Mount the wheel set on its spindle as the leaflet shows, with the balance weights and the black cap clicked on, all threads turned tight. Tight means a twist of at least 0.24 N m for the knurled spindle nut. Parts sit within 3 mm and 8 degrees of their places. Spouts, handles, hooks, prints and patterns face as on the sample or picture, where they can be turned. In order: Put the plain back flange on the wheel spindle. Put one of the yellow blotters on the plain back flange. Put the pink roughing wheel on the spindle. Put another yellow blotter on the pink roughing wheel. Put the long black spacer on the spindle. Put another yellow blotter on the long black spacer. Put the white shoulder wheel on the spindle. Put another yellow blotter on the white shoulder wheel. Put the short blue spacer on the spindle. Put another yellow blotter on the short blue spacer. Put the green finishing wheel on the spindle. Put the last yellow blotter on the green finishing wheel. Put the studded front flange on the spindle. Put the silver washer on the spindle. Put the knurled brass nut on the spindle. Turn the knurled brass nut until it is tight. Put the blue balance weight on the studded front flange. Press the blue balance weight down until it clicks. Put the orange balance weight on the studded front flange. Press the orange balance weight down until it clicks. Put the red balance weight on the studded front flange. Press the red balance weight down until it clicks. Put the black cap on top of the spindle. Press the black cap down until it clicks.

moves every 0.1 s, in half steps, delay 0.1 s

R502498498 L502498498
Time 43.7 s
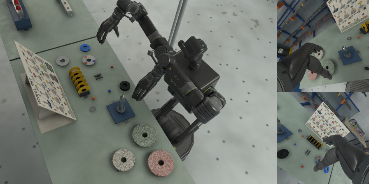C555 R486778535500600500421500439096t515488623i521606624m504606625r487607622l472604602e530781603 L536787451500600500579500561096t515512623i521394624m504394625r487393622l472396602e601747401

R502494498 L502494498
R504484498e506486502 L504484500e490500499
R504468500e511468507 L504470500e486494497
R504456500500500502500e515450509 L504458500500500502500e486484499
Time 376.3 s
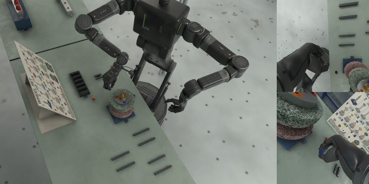C555 R491845495500600500428500430008t515535625i524557625m506558626r490541557l479541552e446763548 L575814446432566532444425534040t515481624i521426625m504425625r488425622l472423609e661759481

R526392450500494500500r499501499
R528394448500494500500
R528392448500494500500
R529396446500494500500e528442476
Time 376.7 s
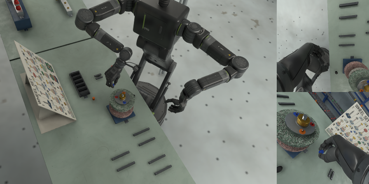C555 R496825485500600500431500428008t515535625i524557625m506558626r490542557l478541552e450752544 L576814446432565532444425534040t515481624i521426625m504425625r488425622l472423609e661759481

R533408435500492500500e539446469
R541424421498490500500
R548454410500488500500
R552478404498488500500
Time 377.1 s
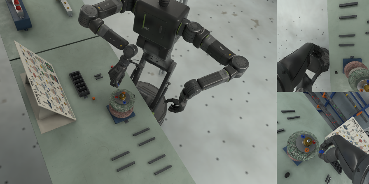C555 R504808471500600500435500424008t515535625i524557625m506558626r490542557l478541552e459744536 L576814446432566532444425534040t515481624i521426625m504425625r488425622l472423609e661759481

R547510412498490500500
R538530429498492500500t501511497i498494498m500494497r500501499l500501499e560524457
R524542456t501512496m500493497
R512540477t501513496
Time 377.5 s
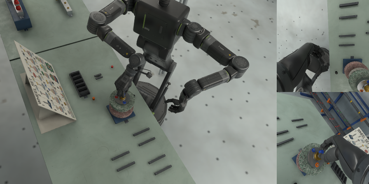C555 R513810454500600500440500420008t515535625i524557625m506557626r490543556l478542551e471748528 L576814446432565532444425534040t515481624i521426625m504425625r488425622l472423609e661759481

R502526494
Ri499493498
R498500504
hold
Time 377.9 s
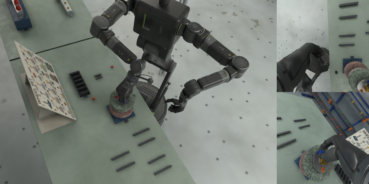C555 R514815452500600500440500420007t515535624i524557626m506558626r490543556l478542551e472750527 L575814446432566532444425534040t515481624i521426625m504425625r488425622l472423609e661759481

hold
hold
R498500504
R498500504498500498500
R496502504
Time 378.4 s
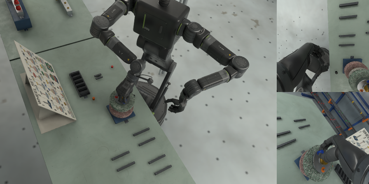C555 R513815452500600499440499420007t515535625i524556626m506557626r490543556l478542551e471751527 L576814446432565532444425534040t515481624i521426625m504425625r488425622l472423609e661759481

R498504504498502498500
R498508504498502498500
R500508504
R498508504
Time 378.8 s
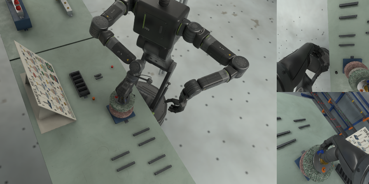C555 R513817453501600498440500420007t515535625i524556626m506557626r490543556l478542551e470752528 L576814446432565532444425534040t515481624i521426625m504425625r488425622l472423609e661759481

R500508504
hold
Rt501511497i498494498m500494497
Rt501509497i498495498
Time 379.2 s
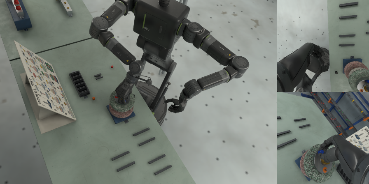C555 R513818453502600498440499420007t515535625i524556626m506557626r490543556l478542551e470753527 L576814446432565532444425534040t515481624i521426625m504425625r488425622l472423609e661759481

hold
Rm500495498
hold
hold
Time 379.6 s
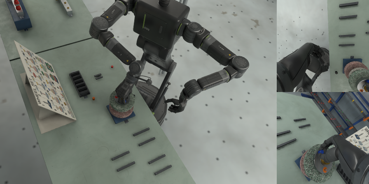C555 R513818453502600498440499420008t516534624i523557626m507557626r490543556l478542551e470753527 L576814446432565532444425534040t515481624i521426625m504425625r488425622l472423609e661759481

hold
hold
R500498504t500505499i500498499m500498499
Rt500499500i500499500m500499500
Ri500501500m500501500
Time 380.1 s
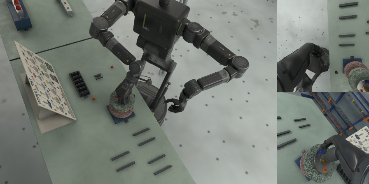C555 R513818453502600498440499420009t516534625i524557626m507558626r490543556l478542551e470753527 L576814446432565532444425534040t515481624i521426625m504425625r488425622l472423609e661759481

Rt500498500i499502500m500501500
Rt500498500i499502500m500502500
Rt500497500i500502500m500503500
R500498504t500495500i500507500m500508500r500499504l501498502
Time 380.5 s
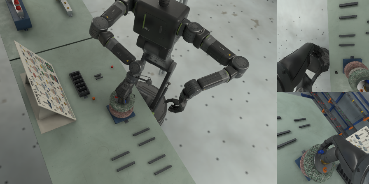C555 R513818453502600498440500420013t516532625i523560626m507560626r490543556l478542551e470753527 L576814446432565532444425534040t515481624i521426625m504425625r488425622l472423609e661759481

Rt500497500i500506500m500506500l500499502
Ri500504500r500498507l500499504
Rm500500499r500500504l500499503
R498496502r500501503l501498504
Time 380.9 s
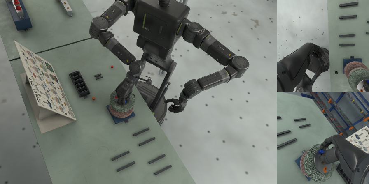C555 R513818453502600498440500420023t515528625i523566626m507566626r490541562l478541554e470753527 L576814446432565532444425534040t515481624i521426625m504425625r488425622l472423609e661759481

R498490502r500500502l501499503
R500484504l501499504
R500478504l500500502
R500478504500494500500r500499501
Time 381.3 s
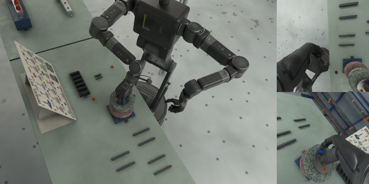C555 R513817453502600498440500420023t515528625i523566626m507566625r490541564l479539559e470752528 L576814446432565532444425534040t515481624i521426625m504425625r488425622l472423609e661759481

R498480502500488500500l500500501
R500486502502476502500r500499501
R500490502502464502500e483492511
R500494502502460502500r500500501e479492514
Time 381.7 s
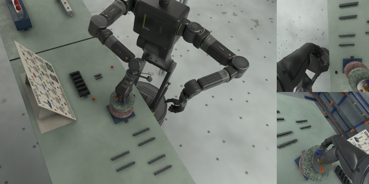C555 R513814453501600499449500414023t515528625i523566626m507566625r490540565l478539560e468750529 L576814446432565532444425534040t515481624i521426625m504425625r488425622l472423609e661759481

R498496504502466500500
R500496504500478500500
R500496502500490500500
hold
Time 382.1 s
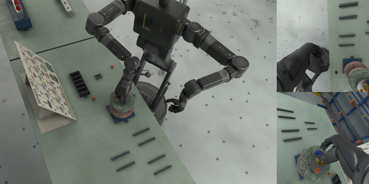C555 R513813453500600500468500405023t515528625i523566626m507566625r490540566l478539560e464750531 L575814446432566532444425534040t515481624i521426625m504425625r488425622l472423609e661758481

hold
hold
Rt500503500i500496500m500498501
Rt500506500i500493500m500496501
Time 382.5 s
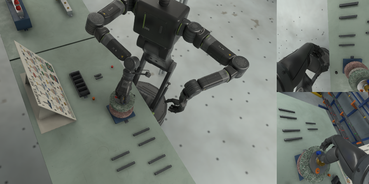C555 R513813453500600500468500405022t515529625i523565626m507565625r490540566l478539560e465750531 L576814446432565532444425534040t515481624i521426625m504425625r488425622l472423609e661758481

Rm500495500
Rt499505500i500493500m500494500
Rt499505500i500493500m500494500
Rt500505500i500493500m500494500
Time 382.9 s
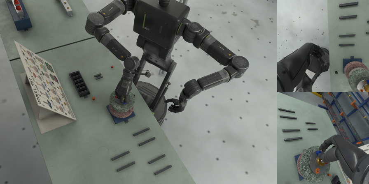C555 R513813453500600500468500405007t515535625i524556626m507558626r490540566l478539560e465750531 L576814446432565532444425534040t515481624i521426625m504425625r488425622l472423609e661758481

Rt500505500i500494499m500494499
Rt500505500m500494499
Rt500502499i500497499m500498499
Rt501506498i499497499m499497499r500500499l500500499
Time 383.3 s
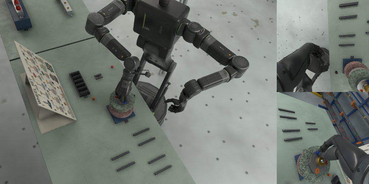C555 R513813453500600500468500405000t515540624i524550625m507552625r490540566l478539560e465750531 L576814446432565532444425534040t515481624i521426625m504425625r488425622l472423609e661758481

Rt501510496i498495498m499496498r500500497l501500497
Rt501512496i498495498m499495498
Rt501503499i500498499m500499500r500500497l501501497
Rr500500497l501500497
R498500504r500500497l500500498
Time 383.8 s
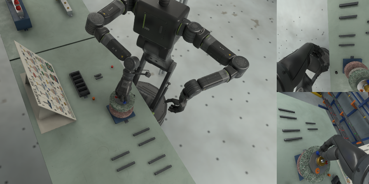C555 R513813453500600500468500405000t515542624i524550625m506551625r490540563l479539556e465750531 L576814446432565532444425534040t515481624i521426625m504425625r488425622l472423609e661758481

R498504504r500501498l500501499
R498510504
R500512502
R500512502
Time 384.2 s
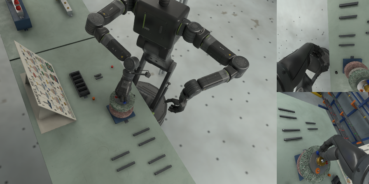C555 R513815453500600500468500405000t515542624i524550625m506551625r490541560l479540555e465751531 L576814446432565532444425534040t515481624i521426625m504425625r488425622l472423609e661758481

R500512502i499496499
R500518504t500505498i499497499
R500522504t501508497i498494498m500498499
R500528504t501510497r500501498l500500499
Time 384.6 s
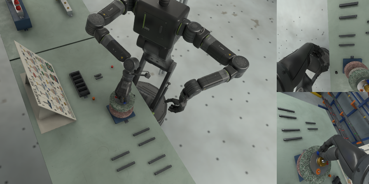C555 R513815452500600500468500405000t515541624i524549625m506549623r490541560l479540555e465751531 L576814447432566532444425534040t515481624i521426625m504425625r488425622l472423609e661758481

R500532502t501511497i498494498l500501498
R498534502m500498500r500501498
R498536504502500500500
R498538504t502511496r499501498l500501498
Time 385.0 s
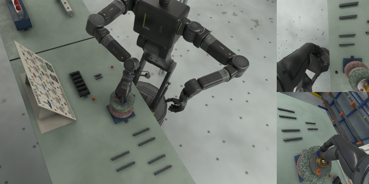C555 R513816452500600499468499405000t514541624i523548625m506549623r490542558l478541553e465752531 L576814447432566532444425534040t515481624i521426625m504425625r488425622l472423609e661758481

hold
hold
R498522504t502509497i499496498m500500501e502504498
R498508506t501499499i501505501m500507502r500500502l500499501e500496500
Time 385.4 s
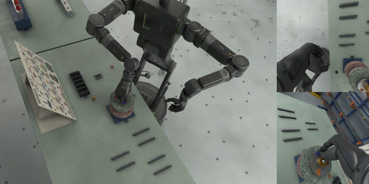C555 R513816452500600499468499405000t515541624i524549625m506549623r489543556l478542551e465752531 L576814447432565532444425534040t515481624i521426625m504425625r488425622l472423609e661758481

R500490506t501489500i501514501m500515502r501498506l501498504e500484502
R498472506t500485501i500517500m500518502r501498508l501498505
R493450507t500485501i500516499m500515502l500499503
R485438515t500493501i499508500m500506501r500499504l500500502
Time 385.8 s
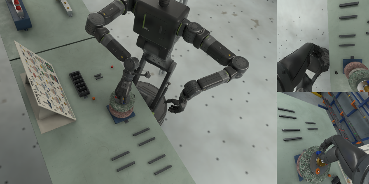C555 R513811452500600500468500405023t515528624i524565625m506567625r491541564l479540556e464748532 L575814446432565533444425534040t515481624i521426625m504425625r488425622l472423609e661759481

R455468530500498500500t500498500m500501500l500500502
R426506546
R405538556500498500500i500499500l500500502e427516562
R403546558e430518567
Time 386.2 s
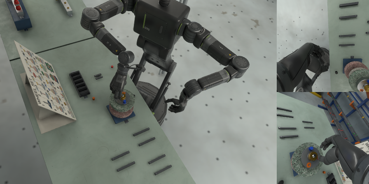C555 R501810460500600500469500405027t515526624i523568626m506568625r490540566l478540558e454748541 L576814446432565532444425534040t515481624i521426625m504425625r488425622l472423609e661758481

R407552557500498500500e436520569
R413560553l501499501e444532566
R420570552500498500500e453536562
R422576550500498500500e457538561
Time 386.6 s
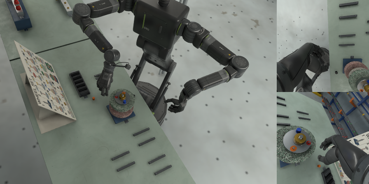C555 R483822470500600500470500405026t515526624i524567626m506568625r490540566l479539559e442753554 L576814446432565532444425534040t515481624i521426625m504425625r488425622l472423609e662759481

R422582548e465540559
R424580544500498500500e471542554
R437582539e480544543
R451578532e487544533
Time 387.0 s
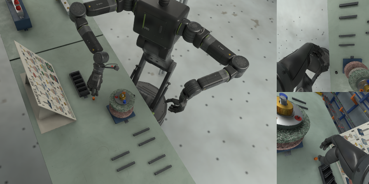C555 R468839478500600500471500404026t515526624i524567626m506568625r490540566l479539560e436761565 L575814446432566532444425534040t515481624i521426625m504425625r488425622l472423609e661758481

R472564518e497536514
R487548509e502526502
R500526504
hold
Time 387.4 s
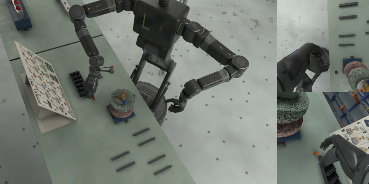C555 R465849481500600500471500404026t515526624i524567626m506568625r490540566l479539560e436767566 L576814446432566532444425534040t515481624i521426625m504425625r488425622l472423609e661758481

hold
hold
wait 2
R498498500
hold
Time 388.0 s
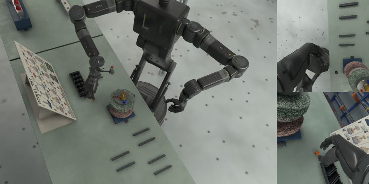C555 R465849481500600500471500404026t515526624i524567626m506568625r490540566l479539560e436767566 L576814446432566532444425534040t515481624i521426625m504425625r488425622l472423609e661758481

hold
R500496502
hold
hold
R502512504
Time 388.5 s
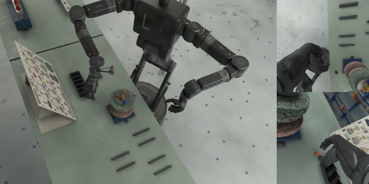C555 R465849480500600500471500404026t515526624i524567626m506568625r490540566l479539560e436767566 L576814446432565532444425534040t515481624i521426625m504425625r488425622l472423609e661758481

R502526504
R502534504
R500530502
R500526502
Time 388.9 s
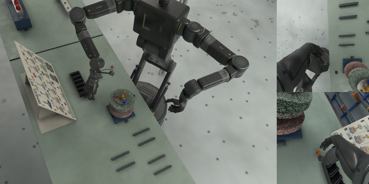C555 R465854480500600500471500404026t515526624i524567626m506568625r490540566l479539560e437771565 L576814446432566532444425534040t515481624i521426625m504425625r488425622l472423609e661758481

R500524502
R500514504
hold
hold
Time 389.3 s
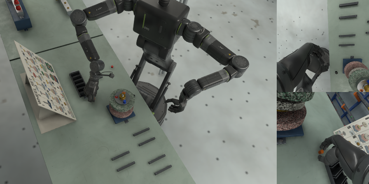C555 R465858480500600500471500404026t515526624i524567626m506568625r490540566l479539560e437773565 L576814446432566532444425534040t515481624i521426625m504425625r488425622l472423609e661758481

R500498502500498500500t500502500i500496500m500498500
Rt500504500i500494500m500495500
Rt500504500i500494500
Rt500504500i500494500m500495500
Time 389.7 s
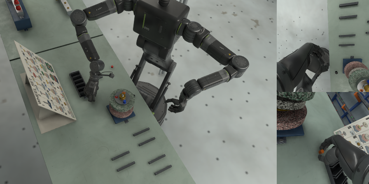C555 R465858480500600500472500404018t515530624i524562626m506564625r490540566l479539560e437773565 L576814446432565532444425534040t515481624i521426625m504425625r488425622l472423609e661758481

Rt500504500i500494500m500495500
Rt500504500i500494499m500495500
Rt500504500i500493499m500495500
Rt500499500i500499500m500498500
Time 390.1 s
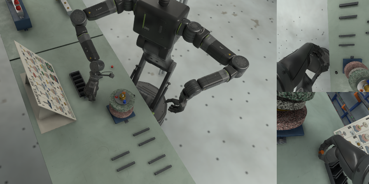C555 R465858480500600500472500404010t515532625i524556626m506559626r490540566l479539560e437773565 L576814446432565532444425534040t515481624i521426625m504425625r488425622l472423609e661758481

Rt500505498i499498499m500499499
Rt501510497i499497498m500498498r500501498l500500498
Rt501513496i499495498m500496498r500500497
Rt501511497m500495498l501500497
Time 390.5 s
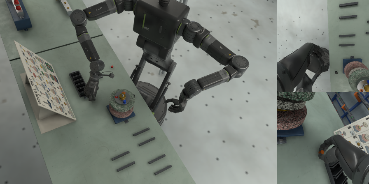C555 R465858480500600500472500404008t515534624i524556625m506559625r490540564l479539558e437773565 L576814446432565532444425534040t515481624i521426625m504425625r488425622l472423609e661758481

Ri499494498r500500497
Rr500500497l501500497
Rr500500497
hold
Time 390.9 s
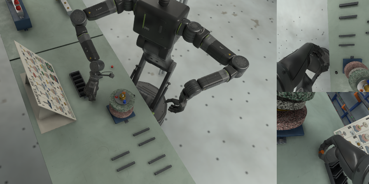C555 R465858480500600500472500404008t515534624i524555625m506559625r491540561l480539555e437773565 L576814446432565532444425534040t515481624i521426625m504425625r488425622l472423609e661758481

R500486502m500494497r499500497l500500498
R500464502
R502440502498498500500e489458507
R506426502500492500500t501510497r500501498l500501499
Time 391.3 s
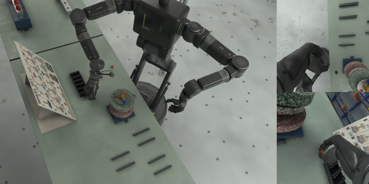C555 R466853480500600500472500404008t515534624i524555625m507558625r490539558l479539553e436769566 L575814446432565532444425534040t515481624i521426625m504425625r488425622l472423609e661758481

R514424499500482500500
R524432496500470500500
R533442495500462500500r500502499l500501499
R535448493500460498500
